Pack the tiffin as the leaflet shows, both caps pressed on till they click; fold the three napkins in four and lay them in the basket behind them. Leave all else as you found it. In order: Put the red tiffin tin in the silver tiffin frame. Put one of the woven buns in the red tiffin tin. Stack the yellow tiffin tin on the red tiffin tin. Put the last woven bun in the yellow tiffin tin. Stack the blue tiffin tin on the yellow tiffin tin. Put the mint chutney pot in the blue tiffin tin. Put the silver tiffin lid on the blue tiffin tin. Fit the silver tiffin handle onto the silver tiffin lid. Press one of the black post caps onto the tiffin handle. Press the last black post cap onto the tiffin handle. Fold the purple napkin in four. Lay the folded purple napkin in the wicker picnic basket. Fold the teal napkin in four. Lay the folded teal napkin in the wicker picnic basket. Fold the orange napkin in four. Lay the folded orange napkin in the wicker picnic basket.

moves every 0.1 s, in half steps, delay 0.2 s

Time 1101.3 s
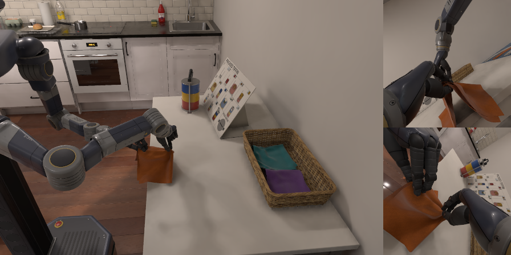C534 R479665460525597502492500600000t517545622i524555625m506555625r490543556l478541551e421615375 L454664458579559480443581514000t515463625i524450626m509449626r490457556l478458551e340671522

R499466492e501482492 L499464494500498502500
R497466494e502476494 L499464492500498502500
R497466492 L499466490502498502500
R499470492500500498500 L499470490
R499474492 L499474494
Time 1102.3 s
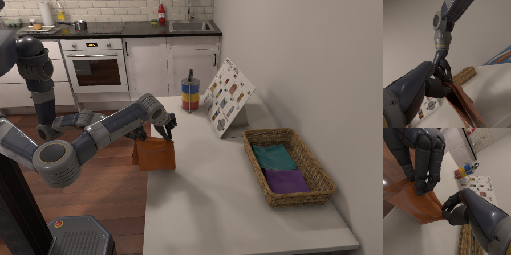C534 R480650456529596503492500600000t517545622i524555625m506555625r490543556l478541551e421608370 L455648454577562484440579513000t515463625i524450626m509449626r490457556l478458551e339673501

hold
hold
hold
R498498502
R498498504 L496500502
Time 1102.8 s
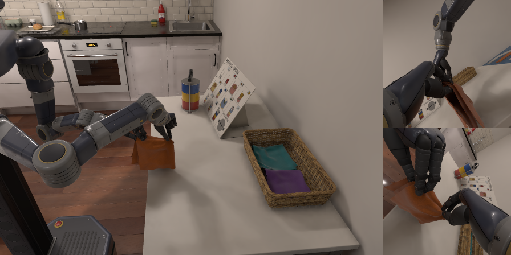C534 R480650456529596503492500600000t517545622i524555625m506555625r490543556l478541551e421608370 L455648454577562484440579513000t515463625i524450626m509449626r490457556l478458551e339673500

hold
L496500502
L496500502500500502500
hold
hold
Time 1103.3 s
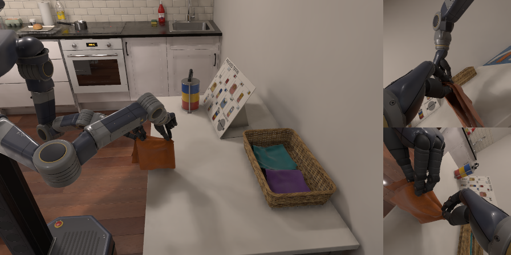C534 R480650456529596503492500600000t517545622i524555625m506555625r490543556l478541551e421608371 L455648454577562483440579513000t515463625i524450626m509449626r490457556l478458551e339673501

hold
hold
hold
hold
hold
